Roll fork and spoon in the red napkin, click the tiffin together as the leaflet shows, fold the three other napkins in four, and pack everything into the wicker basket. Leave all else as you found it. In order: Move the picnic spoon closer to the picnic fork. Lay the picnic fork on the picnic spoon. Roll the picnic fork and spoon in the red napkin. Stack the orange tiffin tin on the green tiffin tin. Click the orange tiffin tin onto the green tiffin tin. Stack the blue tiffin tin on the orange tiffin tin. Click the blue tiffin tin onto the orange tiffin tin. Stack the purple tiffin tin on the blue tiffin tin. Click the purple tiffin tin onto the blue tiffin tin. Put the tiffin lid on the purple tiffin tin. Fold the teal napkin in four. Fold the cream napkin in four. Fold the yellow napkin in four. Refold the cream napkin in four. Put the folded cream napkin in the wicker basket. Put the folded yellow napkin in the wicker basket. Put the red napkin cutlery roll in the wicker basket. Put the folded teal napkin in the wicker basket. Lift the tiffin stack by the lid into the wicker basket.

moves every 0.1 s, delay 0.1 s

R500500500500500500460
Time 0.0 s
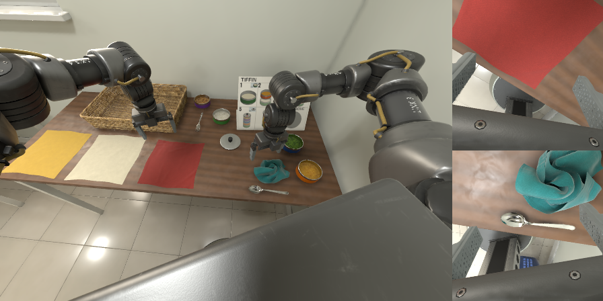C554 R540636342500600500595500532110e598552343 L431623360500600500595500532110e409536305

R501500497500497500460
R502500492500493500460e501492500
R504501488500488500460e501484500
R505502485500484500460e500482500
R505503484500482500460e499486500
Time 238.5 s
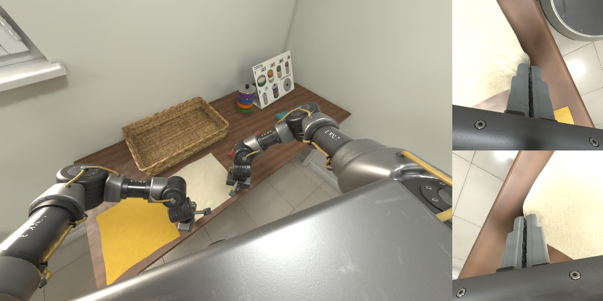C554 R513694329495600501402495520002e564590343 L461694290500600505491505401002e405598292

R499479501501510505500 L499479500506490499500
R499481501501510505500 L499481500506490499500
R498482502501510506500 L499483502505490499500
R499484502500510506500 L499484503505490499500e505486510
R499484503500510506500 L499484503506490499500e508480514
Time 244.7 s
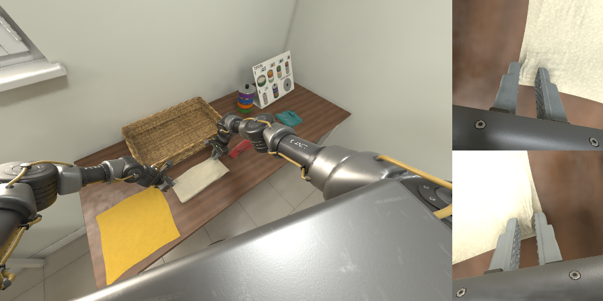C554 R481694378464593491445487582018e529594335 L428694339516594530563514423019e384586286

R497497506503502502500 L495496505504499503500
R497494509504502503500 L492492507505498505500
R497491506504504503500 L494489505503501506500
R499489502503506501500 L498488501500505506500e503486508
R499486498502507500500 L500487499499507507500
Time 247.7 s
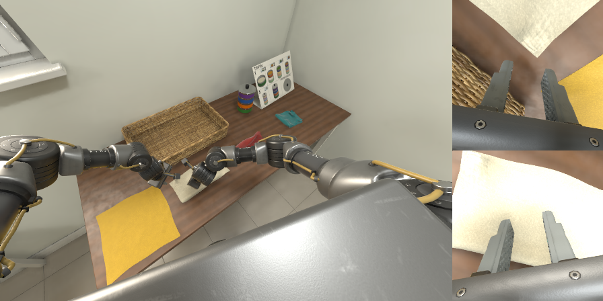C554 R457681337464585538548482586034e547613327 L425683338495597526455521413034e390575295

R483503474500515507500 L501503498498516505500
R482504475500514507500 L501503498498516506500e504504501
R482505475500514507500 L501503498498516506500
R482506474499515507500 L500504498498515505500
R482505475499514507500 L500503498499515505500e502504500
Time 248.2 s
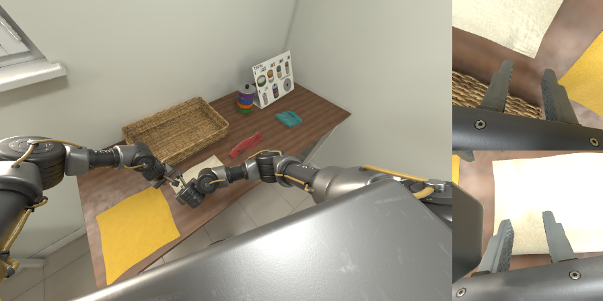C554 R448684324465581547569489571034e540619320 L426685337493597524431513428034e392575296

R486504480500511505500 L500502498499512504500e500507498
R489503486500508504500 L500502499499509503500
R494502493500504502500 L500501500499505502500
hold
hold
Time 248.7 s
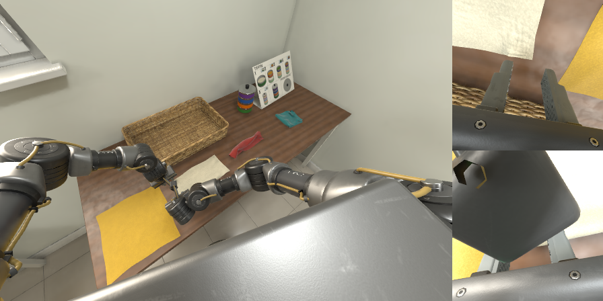C554 R442685317467579552580495559034e531621314 L426686336491597523420507441034e393577296

hold
R501504499 L503505501
R502510498 L505510501
R503516499 L506516501500500501500
R502518500e494497501 L504519501499500501500
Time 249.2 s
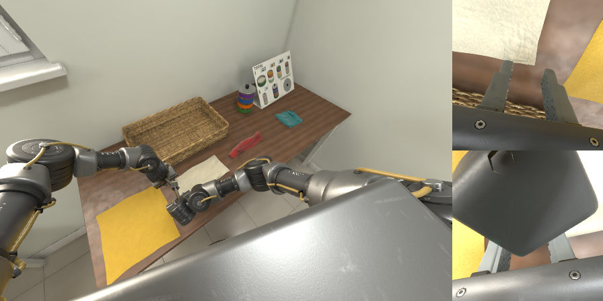C554 R443688316467579552580495559034e531621314 L427689337491597523420507441034e395579296

R501516499 L502516501499500501500
R500511499 L501512500
R500506499 L500506500
hold
hold
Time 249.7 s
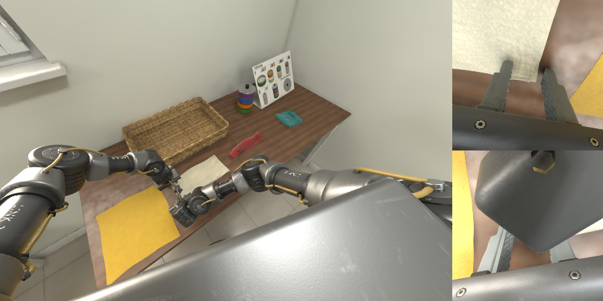C554 R443694316467579552580495560034e528621313 L428696337490597522420505441034e399584296

hold
L500500500
hold
R500500500
R500501501 L500501500
R500502501 L500502500
R499502501 L500503500
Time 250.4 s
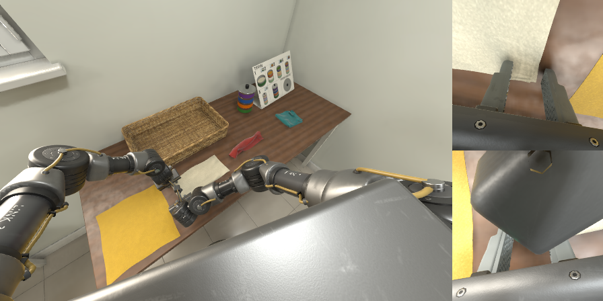C554 R443695316467579552580495560034e528621313 L428696337490597522420505441034e399584296

R499502501 L500502501
R499502501 L500502501
R499502502
hold
L500503501
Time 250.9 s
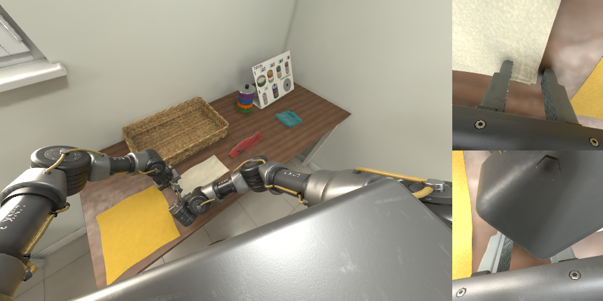C554 R443695317467579552580495560034e527621313 L428696337489597522420505441034e399585297

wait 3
R500502502500501500496 L500503501501500499496
R501502503 L501503502
R502502504 L504502504500500499496
R503502505500500500496 L506502505
R504502506 L506502505501500500496
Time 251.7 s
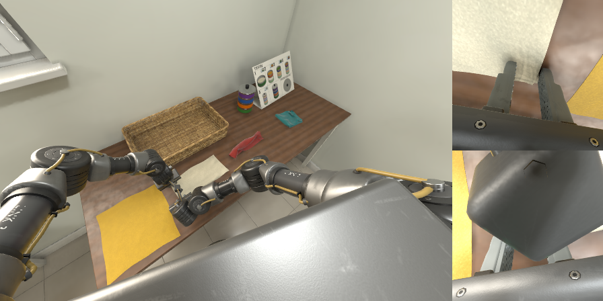C554 R443695318467579552580495559030e528621314 L428696338489597522420505440027e400585297

R504502504500500500496 L505502504
R504502503 L503503503500500499496
R503502503500500500496 L502503503
R503503503 L502502502500500500496
R502503503500500499496 L502502503
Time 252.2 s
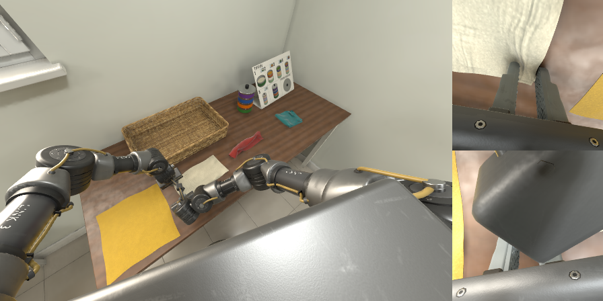C554 R445695319466578552580495559018e530620315 L430696339490597522420506440019e401585297

R503503504 L502503502500500500496
R502503503500500500496
L500503500500500500497
R500504502499500500497
L499503500500500501497
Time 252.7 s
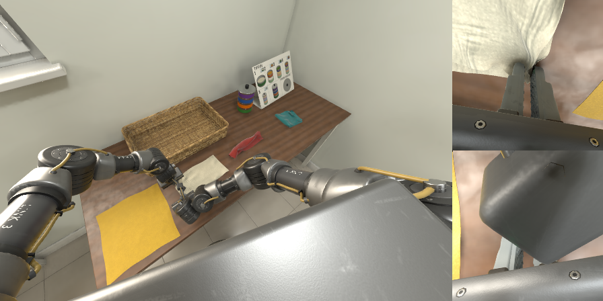C554 R445695320466578552580495559011e530620315 L431696340490597523420506440009e402586298

R501504501499500499497
L499503501499500500497
hold
hold
R500505500500500500497
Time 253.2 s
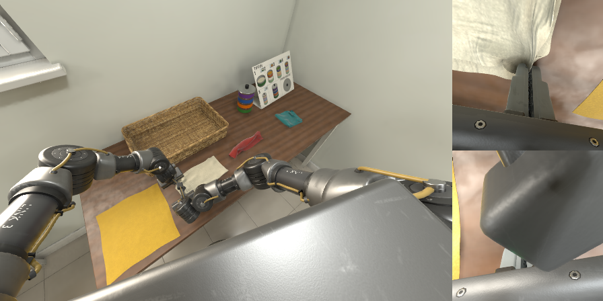C554 R445695320467578552580495559002e530620315 L431696340490597522420505440002e402586298

hold
L498503500500500500505
R500505500499500499505
hold
hold
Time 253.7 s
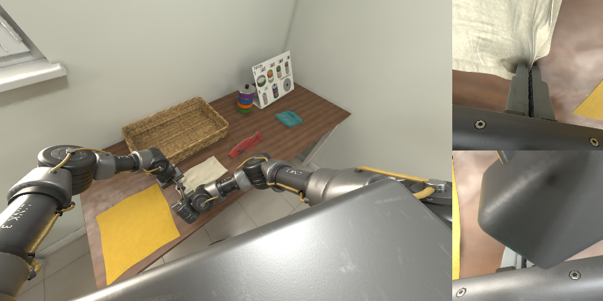C554 R445695320467578553580494559002e530620315 L431696340490597523420506440002e402586297

hold
hold
hold
R501494500 L499493501
R501484500 L499483501
R500478500 L498477501
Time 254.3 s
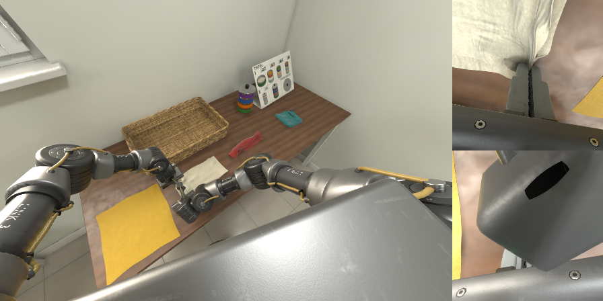C554 R446693320467579552580494559002e531620315 L431694339490597522420506440002e402585297

R500478499 L500477500
R501486500 L501485500
R502495500
hold
hold
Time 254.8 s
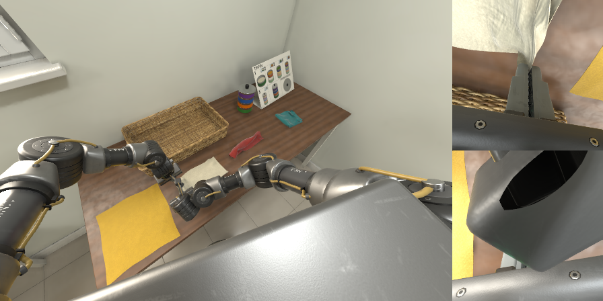C554 R446686320467579552580494559002e534621316 L431686339490597522420505440002e399579298

hold
hold
R500493499 L500493500
R501486499499500501500 L501486501
R502480500 L502480502
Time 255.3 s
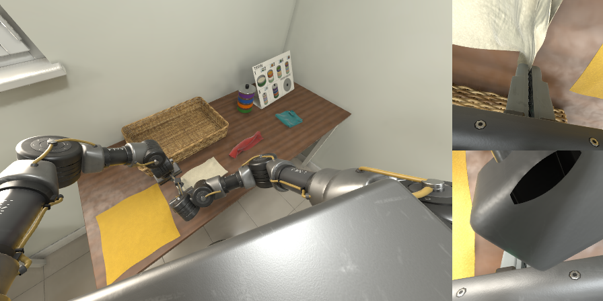C554 R446683320466579552580495559002e535621316 L432684340490597522420506440002e398577299

R503477501499500501500 L503477503
R505475503499501501500 L505475504
R506476504499500501500 L506476504500500501500
R508477506499500502500 L508477506e509482508
R510480507 L509479508499500501500
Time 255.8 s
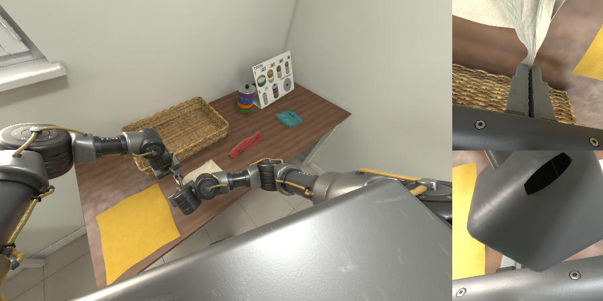C554 R448671321465579550580498560002e541624314 L434672341490597523420505440002e398570300

R510484507499500501500 L509484508499500501500
R508489506499500501500 L507489506
R504494502 L504494503
R501498500
L499500500
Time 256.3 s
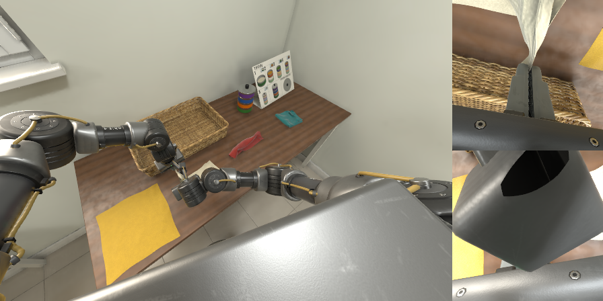C554 R452665324463579549580500559002e546628310 L438666344489597522420504440002e402564303

hold
hold
hold
hold
hold
R505500503 L505501503
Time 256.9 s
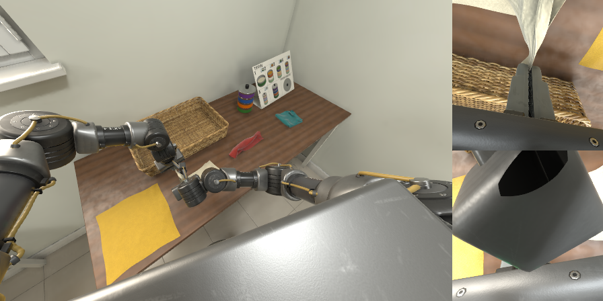C554 R452665324463579549580500559002e547628310 L437666344489597522420504440002e402564303

R512501507499500501500 L511502507501499499500
R518503511499499501500e520498506 L517503511502499498500
R521504514499498501500 L520504513502498498500
R522505515499498501500 L520505514502498498500
R522507513499499502500 L520507513502498497500
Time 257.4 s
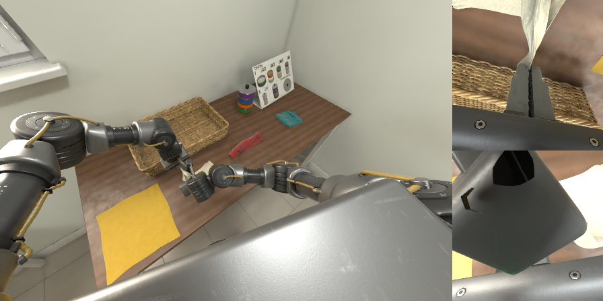C554 R459666329462579548580502561002e554628312 L444667348490597523421507439002e407567304

R521507514499499502500 L519508512503498496500
R521510513 L519510512503498496500
R520511513499498501500 L518511512503499497500
R520512513e523486513 L518512511502499497500
R520513513500499501500 L517514511502498497500
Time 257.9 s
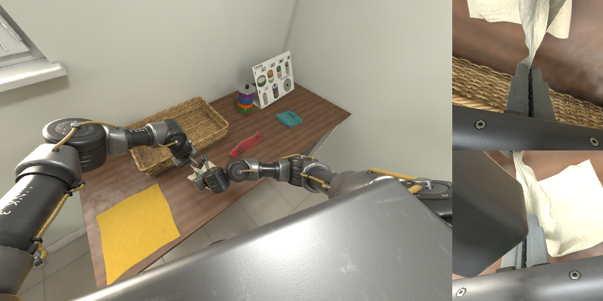C554 R470671336458579546578505563002e569623317 L454672355496596527424514437002e416572306

R519514512499499501500 L517514511503498497500
R519515512499499501500 L517515511503499497500
R519515512499499501500 L516515511503499496500
R518516511500498501500 L515515510502498496500
R517516511500498501500 L515516509502498497500
